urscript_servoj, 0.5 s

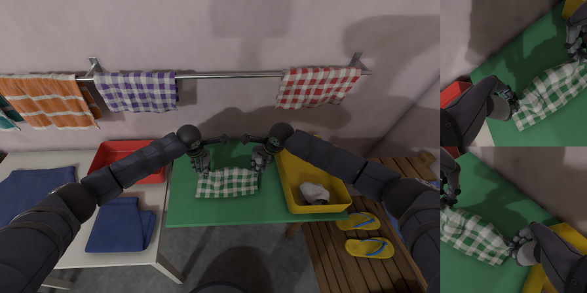R joints 52 33 -70 83 54 -69 44, 542 -135 888, -40 8 -91, 91 11 -39, 0, tips 16 44 122, 22 56 125, 4 54 124, -13 51 121, -28 53 109. L joints 47 20 -64 81 43 -78 54, 533 50 890, -40 -11 -91, -92 2 40, 0, tips 15 -41 123, 20 -55 126, 5 -54 124, -12 -48 120, -27 -51 109. Torso joints 821. Base. Head 0 50. Camera 127 0 1528, 64 0 -77, 0 -100 0
servoj([0.9030, 0.5683, -1.2173, 1.4448, 0.9496, -1.2097, 0.7697]) # right
rq_move(255) # right
set_thumb([0.016, 0.044, 0.122]) # right
set_index([0.022, 0.056, 0.125]) # right
set_middle([0.004, 0.054, 0.124]) # right
set_ring([-0.013, 0.051, 0.121]) # right
set_little([-0.028, 0.053, 0.109]) # right
servoj([0.8274, 0.3524, -1.1147, 1.4212, 0.7474, -1.3591, 0.9478]) # left
rq_move(255) # left
set_thumb([0.015, -0.041, 0.123]) # left
set_index([0.020, -0.055, 0.126]) # left
set_middle([0.005, -0.054, 0.124]) # left
set_ring([-0.012, -0.048, 0.120]) # left
set_little([-0.027, -0.051, 0.109]) # left
set_torso([0.821])
set_base([0.000, 0.000, 0.0000])
set_head([-0.0003, 0.8743])

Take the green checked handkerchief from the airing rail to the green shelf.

servoj([0.9621, 0.3732, -1.2053, 1.0096, 1.1076, -1.2472, 0.5245]) # right
rq_move(254) # right
set_thumb([0.017, 0.059, 0.116]) # right
set_index([0.020, 0.046, 0.121]) # right
set_middle([0.004, 0.052, 0.123]) # right
set_little([-0.027, 0.052, 0.109]) # right
servoj([0.8964, 0.2010, -1.0824, 1.0018, 0.8999, -1.3288, 0.7195]) # left
set_thumb([0.017, -0.057, 0.116]) # left
set_index([0.020, -0.042, 0.121]) # left
set_middle([0.005, -0.050, 0.123]) # left
set_base([0.000, 0.000, 0.0002])
set_head([0.0018, 0.8741])
